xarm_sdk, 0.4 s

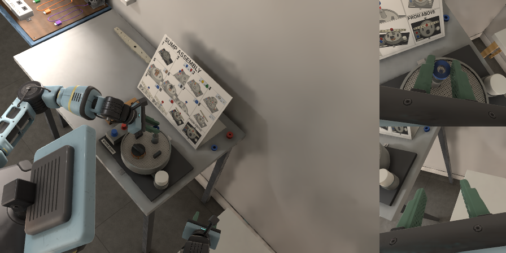R 562 -325 1037, 67 37 -64, 49 -87 1, 52. L 669 70 1015, 62 -46 -64, -61 -79 -1, 25. Base. Camera 143 -494 2271, 43 33 -84, 74 -66 12
right.set_servo_cartesian([561.8, -325.2, 1037.4, 179.4, -49.9, 30.0])
right.set_gripper_position(400)
left.set_servo_cartesian([668.8, 70.4, 1015.3, -178.9, -50.4, -38.4])
left.set_gripper_position(192)
base.move(0.0, 0.0, 0.0)

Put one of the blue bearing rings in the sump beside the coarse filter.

right.set_servo_cartesian([561.8, -325.3, 1037.5, 179.4, -49.9, 30.0])
left.set_servo_cartesian([668.6, 69.1, 1005.5, -178.9, -50.5, -38.4])
left.set_gripper_position(1)
base.move(0.0, 0.2, 0.0)
